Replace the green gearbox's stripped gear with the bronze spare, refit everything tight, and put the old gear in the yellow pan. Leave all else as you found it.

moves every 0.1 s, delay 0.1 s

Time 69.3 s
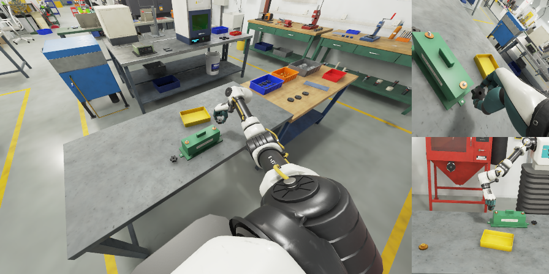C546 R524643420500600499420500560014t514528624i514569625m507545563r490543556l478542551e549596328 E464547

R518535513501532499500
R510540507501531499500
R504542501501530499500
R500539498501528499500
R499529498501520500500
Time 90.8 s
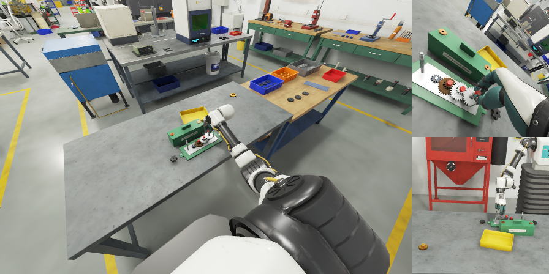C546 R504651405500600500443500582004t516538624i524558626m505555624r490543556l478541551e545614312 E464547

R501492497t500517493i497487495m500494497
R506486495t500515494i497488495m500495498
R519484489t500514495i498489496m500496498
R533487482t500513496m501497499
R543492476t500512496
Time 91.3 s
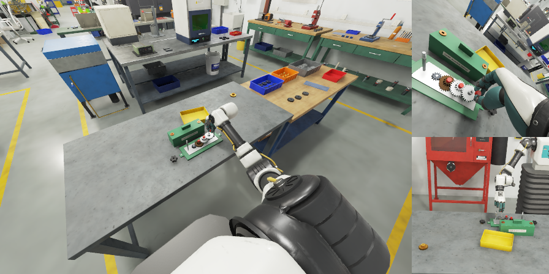C546 R511646402501600500443500582004t515537624i525557626m506556625r490543556l478541551e556613309 E464547

R546497474i497489496
R541507475t501512496i497490496
R534517479i497491497
R521530486
R511541493
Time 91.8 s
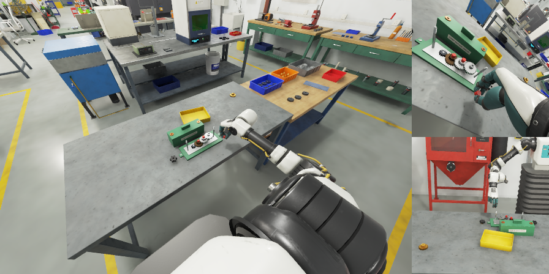C546 R529652392500600501442500582005t515537624i525557626m506556625r490543556l478541551e582602302 E464547

R503545497t502511496
R500540499
R499528499
R499517499
R500507499
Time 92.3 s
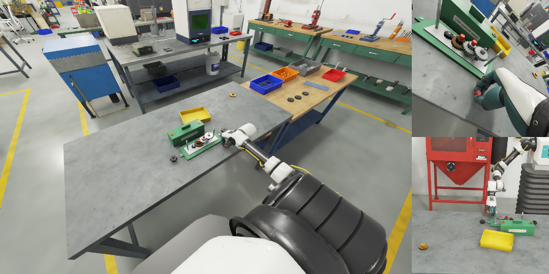C546 R531669391500600500442500582005t515537624i525557626m506556625r490543556l478541551e574611297 E464547

hold
hold
hold
Ri497490496
hold
R499498500
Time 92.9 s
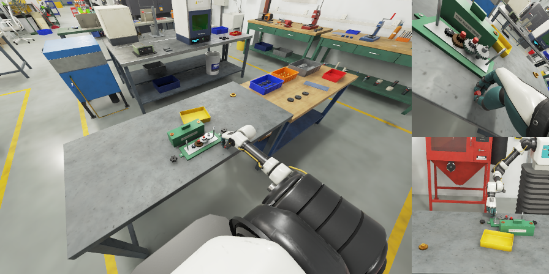C546 R531670391500600500442500582005t515536624i525557626m506556625r490543556l478541551e574611297 E464547

hold
hold
R499499500
hold
hold
Rt502509498i498493498m500497499
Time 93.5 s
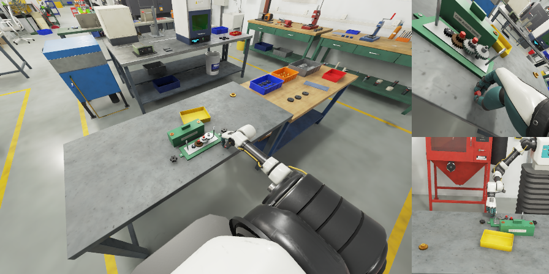C546 R530670391500600500443500582005t515536624i525557626m506556625r490543556l478541551e573612297 E464547

Rt501503499i499498499m500499499
Rt500499500i500501500m500501500
Rt499497500i500503500m500504500
Rt499495500i500504500m500506501
Rt499492499i500509499m500510500r500498504l500499502
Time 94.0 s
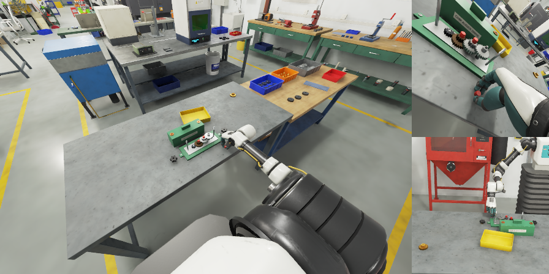C546 R530670391500600500442500582012t515533625i525560626m506560625r490543556l478541551e573612297 E464547

Rt500494500i499507500m500507500r500499504l501498506
Rt500497500i499504500m500504500r500498507l500499504
Rr500500504
Rl500500502
Rr500500502
